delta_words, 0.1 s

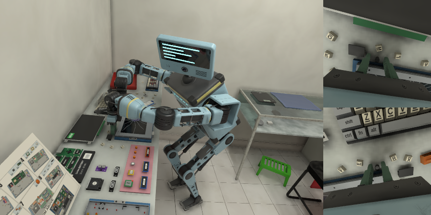R -215 726 1249, 0 100 0, 3 0 100, 24. L -219 726 1004, 0 100 0, 3 0 100, 38. Base. Camera 742, 4 48 88, 100 -9 0

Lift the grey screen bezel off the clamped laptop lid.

R up 1 L right 1 up 1 B500500500
